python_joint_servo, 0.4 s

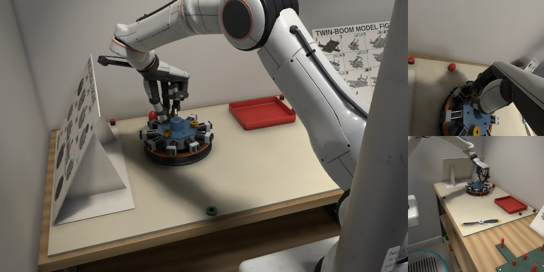R joints -26 42 72 -62 74 64, 749 197 104, -7 -7 -99, 75 -66 0, 12, tips 20 49 177, 34 81 178, 8 84 178, -14 61 79, -31 60 72. Torso joints 508. Base. Camera -248 370 628, 82 -24 -52, -29 -96 -2
arm.servo_j([-0.453, 0.730, 1.252, -1.079, 1.284, 1.110])
arm.gripper.move(0.012)
arm.move_thumb(0.020, 0.049, 0.177)
arm.move_index(0.034, 0.081, 0.178)
arm.move_middle(0.008, 0.084, 0.178)
arm.move_ring(-0.014, 0.061, 0.079)
arm.move_little(-0.031, 0.060, 0.072)
torso.move(0.508)
base.move(0.000, 0.000, 0.000)

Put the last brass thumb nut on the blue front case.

arm.servo_j([-0.454, 0.731, 1.252, -1.078, 1.286, 1.107])
arm.gripper.move(0.003)
arm.move_thumb(0.020, 0.052, 0.176)
arm.move_index(0.033, 0.080, 0.177)
arm.move_middle(0.008, 0.083, 0.177)
arm.move_ring(-0.015, 0.061, 0.079)
